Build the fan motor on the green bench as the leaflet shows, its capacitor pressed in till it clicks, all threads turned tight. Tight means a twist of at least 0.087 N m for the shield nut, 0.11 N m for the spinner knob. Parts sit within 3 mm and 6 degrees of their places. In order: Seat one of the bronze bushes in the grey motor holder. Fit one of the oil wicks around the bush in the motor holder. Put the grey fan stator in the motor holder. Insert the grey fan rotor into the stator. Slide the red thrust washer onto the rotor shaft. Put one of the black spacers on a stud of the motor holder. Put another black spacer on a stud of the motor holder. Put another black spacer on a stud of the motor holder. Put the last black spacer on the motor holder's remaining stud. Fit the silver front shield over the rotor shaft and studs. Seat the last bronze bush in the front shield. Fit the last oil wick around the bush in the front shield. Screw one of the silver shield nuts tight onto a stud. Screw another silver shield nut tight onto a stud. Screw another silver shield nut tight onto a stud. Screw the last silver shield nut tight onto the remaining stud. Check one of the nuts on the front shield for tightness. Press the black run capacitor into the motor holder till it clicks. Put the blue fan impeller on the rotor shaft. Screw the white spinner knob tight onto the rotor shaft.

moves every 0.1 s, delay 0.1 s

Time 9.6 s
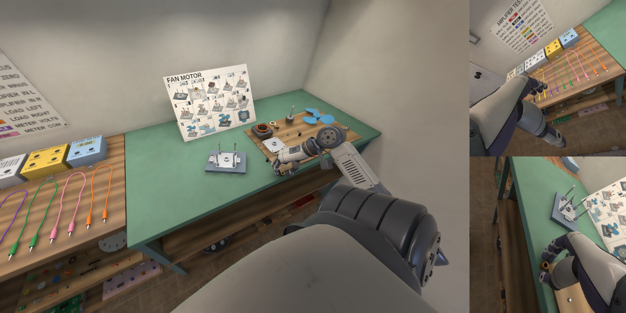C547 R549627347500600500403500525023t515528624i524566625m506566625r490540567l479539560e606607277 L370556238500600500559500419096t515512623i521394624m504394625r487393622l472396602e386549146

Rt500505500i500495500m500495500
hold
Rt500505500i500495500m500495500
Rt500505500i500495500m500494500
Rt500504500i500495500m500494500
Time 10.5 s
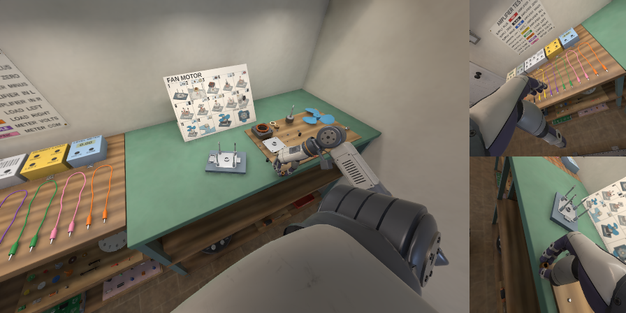C547 R549627347500600500403500525010t515533625i524556626m507561625r490540567l479539560e606607277 L370556238500600500559500419096t515512623i521394624m504394625r487393622l472396602e386549146

Rt501511496
Rt501510497i499497499m500492497r500500497l500500497
Rr500500497
Ri499496499m500492497r500500497l501500498
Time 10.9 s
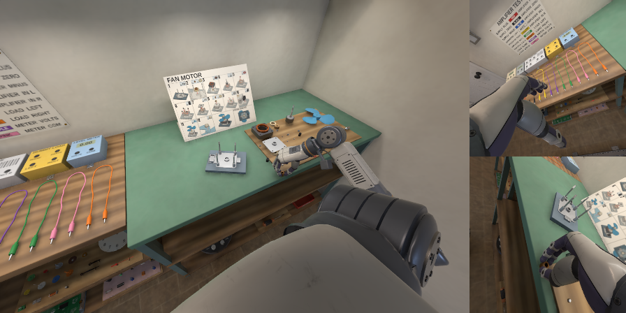C547 R549627347500600500403500524007t516536624i524557625m506560626r490540563l479539557e607607277 L370556238500600500559500419096t515512623i521394624m504394625r487393622l472396602e386549146

Rr500500497l501501498
hold
Rr500500497l500500498
hold
R501499500r500501497l500500498
R501496500
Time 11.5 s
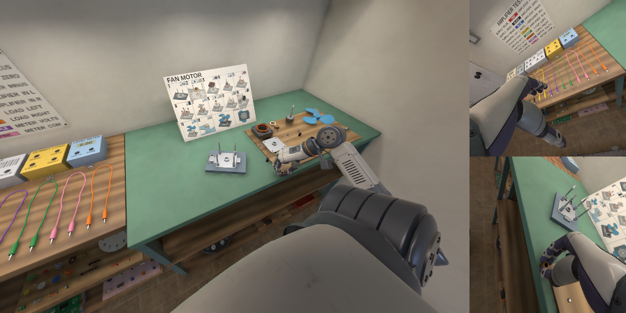C547 R549627347500600500403500525008t516536624i524557625m507560626r491540559l479540554e607607277 L370556238500600500559500419096t515512623i521394624m504394625r487393622l472396602e386549146

R500492500
R499487500m499491496r499501499l500501499
R498480501
R494473502500501500500t499506499i499498499m500494498r499501499l500501499
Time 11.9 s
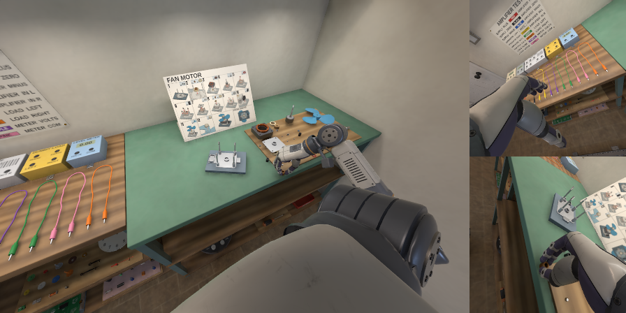C547 R549624347500600500403500525007t516536624i524557625m506559626r490541557l479540552e607606278 L370556238500600500559500419096t515512623i521394624m504394625r487393622l472396602e386549146

R483464506r500502500
R469459509500502500500r500501500
R455461514500502500500t500508498
R446469516500503500500
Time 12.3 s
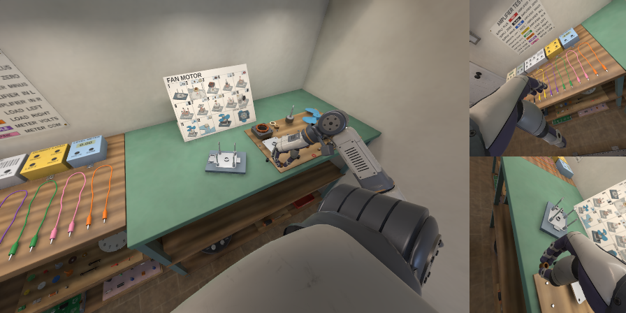C547 R543612349500600500403500526008t515534625i523556625m507559626r490542557l478541551e608602288 L370556238500600500559500419096t515512623i521394624m504394625r487393622l472396602e385549146

R440476518500503500500
R441482518t500509497m499494497e497447556
R451487515500502501500t500510497i500497499m499493497
R463492511500502501500r500501499
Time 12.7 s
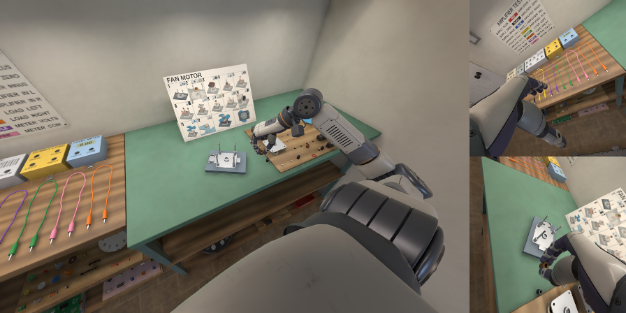C547 R522602356501600500404501529008t515535625i523557625m507559626r490542557l478541551e607586309 L370556238500600500559500419096t515512623i521394624m504394625r487393622l472396602e386549146

R471495508t500510497
R474496508501502501500e491475521
R473497510501502501500e477508522
R464498513500502501500t500509497e459541526
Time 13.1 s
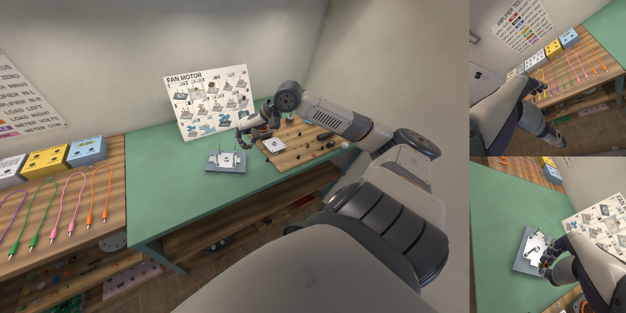C547 R510599359501600500405501531007t515535625i524556625m506559626r490543556l478541551e605570321 L370556238500600500559500419096t515512623i521394624m504394625r487393622l472396602e386549146

R455500514500502501500t499507498i499498500m500494498e445549529
R457512512r500500501
R470529508i499498499m500494497
R485540504 L500500499
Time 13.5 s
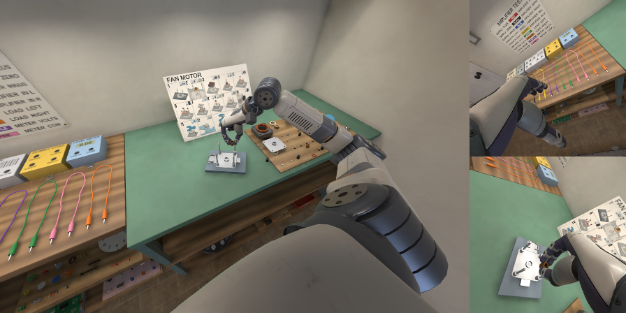C547 R495599364500600500406500534008t515535625i524557626m506559627r490543556l478541551e589584330 L370556238500600500559500419096t515512623i521394624m504394625r487393622l472396602e386549146

R495539501500501500500t500509497i500497499m500493497
R500531500t500510497m500493497r500500499
R500523500t500507498i500498500m500495498
R500516500
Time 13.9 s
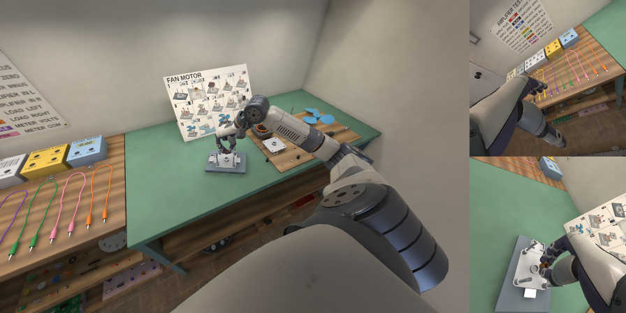C547 R491613365500600500406500534007t515535624i524556625m506559626r490543557l478541551e586590329 L370556238500600500559500419096t515512623i521394624m504394625r487393622l472396602e385549146

R500510500r500500501
Ri499498499l500500501
R500502500
hold
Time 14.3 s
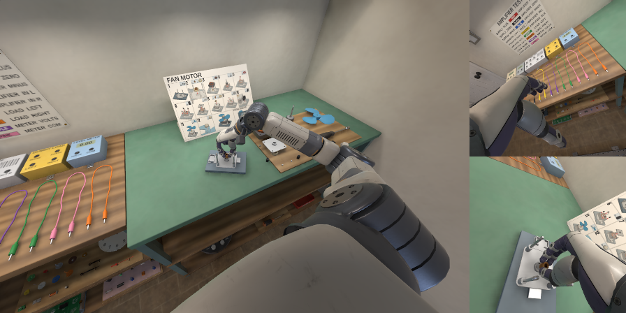C547 R491618365500600500406500534008t515535625i524556625m506559626r490543557l478541551e587592327 L370556238500600500559500419096t515512623i521394624m504394625r487393622l472396602e386549146

hold
hold
R500501499504500499500
R499502498507500499500
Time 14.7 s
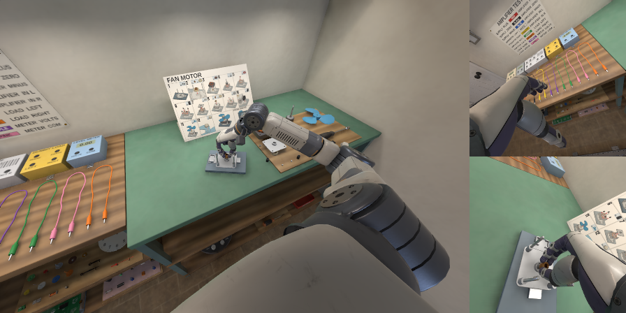C547 R491618365500600500406500534008t515535625i523556625m506559626r490543557l478541552e587592327 L370556238500600500559500419096t515512623i521394624m504394625r487393622l472396602e386549146

R499503497509500499500
R499502497508500498500
R498502498507500495500
R497501498506500491500
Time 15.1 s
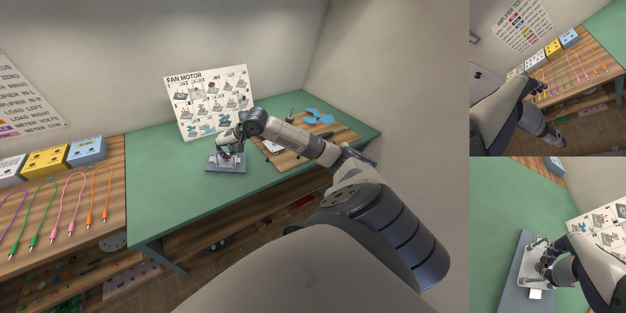C547 R491619365503599511406499534008t515535625i523556625m506559626r490543557l478541552e588592326 L370556238500600500559500419096t515512623i521394624m504394625r487393622l472396602e386549146

R497501498506500489500
R498501499506500488500
R498502499
R499503500
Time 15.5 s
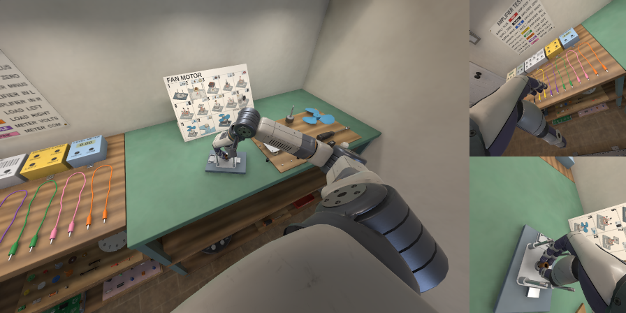C547 R491619364516597518407509535008t515535625i523556625m506559626r490543557l478541552e583593329 L370556238500600500559500419096t515512623i521394624m504394625r487393622l472396602e386549146

R500503500500500499500
R499502500
R499502499499499500500
R499502499499500502500
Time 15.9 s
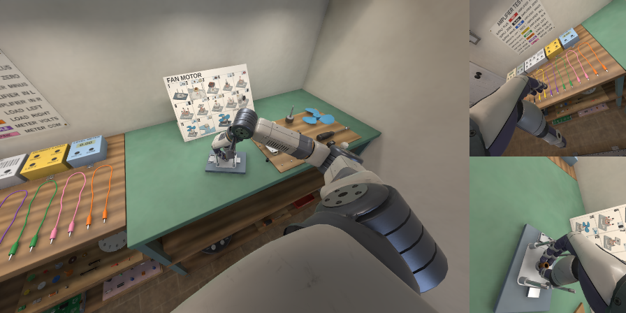C547 R490620364518597519407510535008t515535625i523556625m506559626r490543557l478541552e581593330 L370556238500600500559500419096t515512623i521394624m504394625r487393622l472396602e386549146

R501501501497500506500t500509497
R502501502496500510500t500510497m500494498r499500499l500500499
R503502502495500511500t500511497i499497499
R503503502495500510500
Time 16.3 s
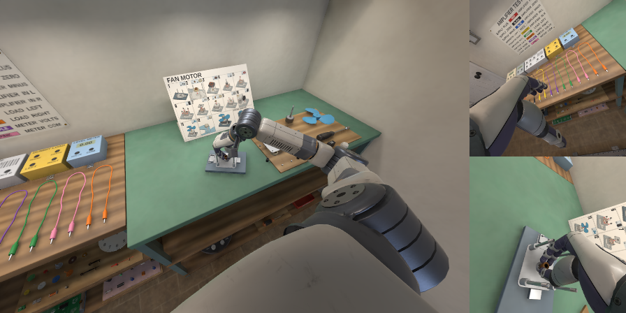C547 R490620364509598515406504534008t515535625i523556625m506558626r490543557l478541552e584593329 L370556238500600500559500419096t515512623i521394624m504394625r487393622l472396602e386549146

R502504502r500500499
R501504502498500503500
hold
hold
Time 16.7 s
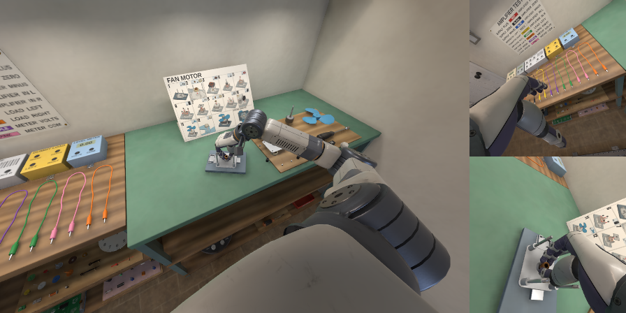C547 R491621365502599512406498534008t515534625i523556625m506558626r490543556l478541551e588592326 L370556238500600500559500419096t515512623i521394624m504394625r487393622l472396602e386549146

hold
Rt499505499i500499500m500497499
Rt500499500i500500501m500499500
Rt500498500i500502500m500502500
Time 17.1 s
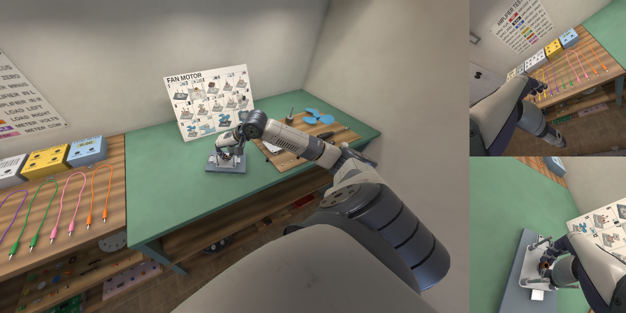C547 R491621365502599512406498534008t515534625i523556625m506558626r490543556l478541551e588592326 L370556238500600500559500419096t515512623i521394624m504394625r487393622l472396602e386549146

Rt500496500i500504500m500505500
Rt500495500i500509500m500508500r500499502l500500501
Ri500508500m500506500r500499504l501497503
Rt500498500i500504500l501498505
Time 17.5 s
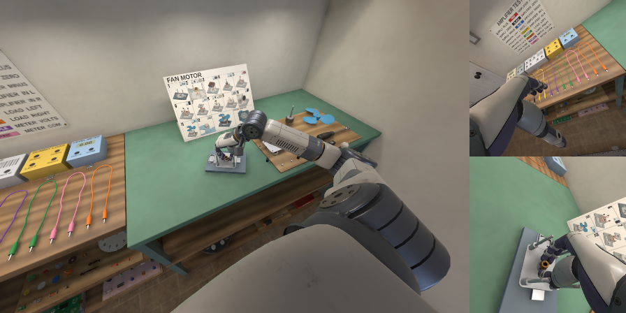C547 R491621365502599511406498534019t515529625i523562626m506564626r490542557l478541552e588592326 L370556238500600500559500419096t515512623i521394624m504394625r487393622l472396602e386549146

Rt500500499m500500499r500499506l501499503
Rl501500502
Rr500499504l500500502
Rr500499503
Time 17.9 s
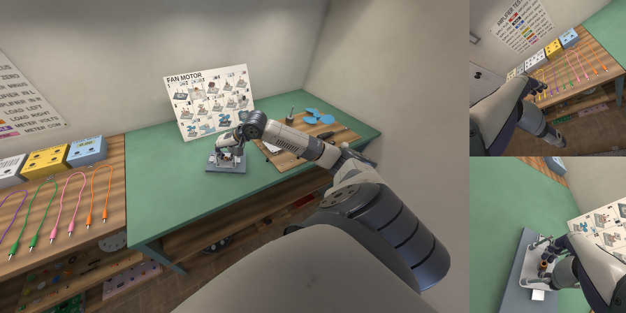C547 R491621365502599511406498534021t515528624i523565626m506565625r490541563l479539556e588592326 L370556238500600500559500419096t515512623i521394624m504394625r487393622l472396602e386549146

Rr500500502l500500502
R500498500l501500502
R500496500r500500501
R500490500l501500502
R500484500l500500501
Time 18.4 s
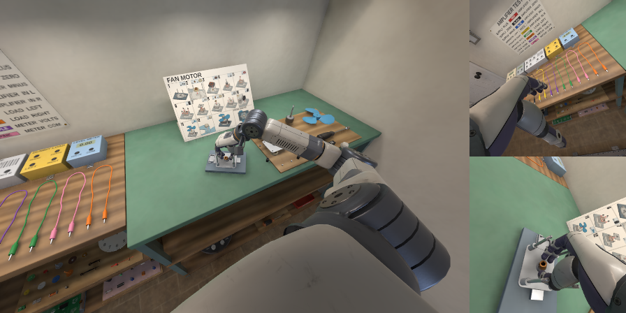C547 R491620365502599511406498534021t515528624i523564626m506565625r490540566l479539559e588592326 L370556238500600500559500419096t515512623i521394624m504394625r487393622l472396602e386549146

R500476500
R500469500
R500468500
R500472500
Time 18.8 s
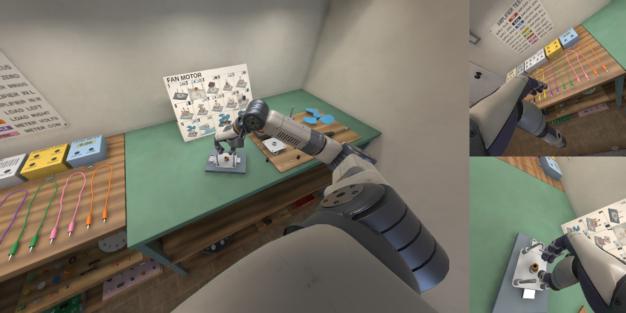C547 R491611364502599511406498534021t515528624i523564626m506565625r490540566l479539559e588590328 L370556238500600500559500419096t515512623i521394624m504394625r487393622l472396602e386549146

R500481500
R500489500
R500494500
hold
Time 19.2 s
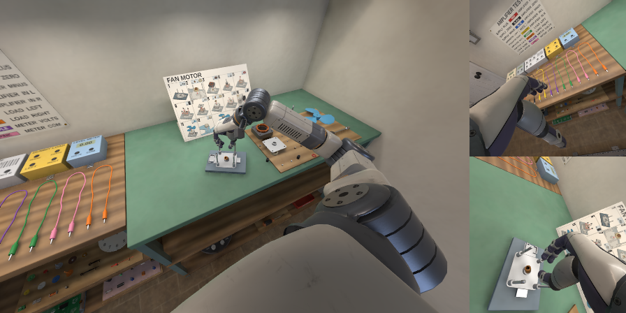C547 R491604364502599511406498534021t515528624i523564626m506565625r490540566l479539559e586587331 L370556238500600500559500419096t515512623i521394624m504394625r487393622l472396602e386549146

hold
hold
R500501499502501499500t500499500i500502500m500501500
R500501499505503498500
R499502497509505497500
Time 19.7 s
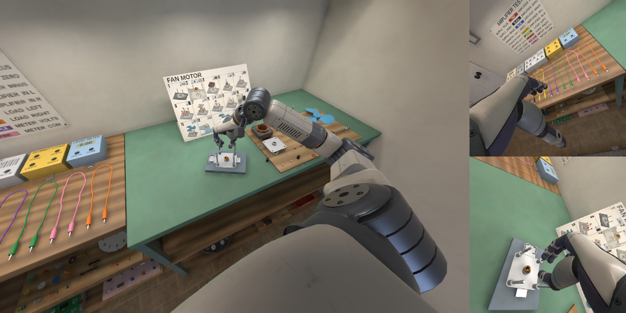C547 R491604365502599512406498534022t515528624i523565626m506565625r490540566l479539559e586587331 L370556238500600500559500419096t515512623i521394624m504394625r487393622l472396602e386549146

R498502497512507496500
R498503496515510495500
R498504496518512494500
R497504495520513493500
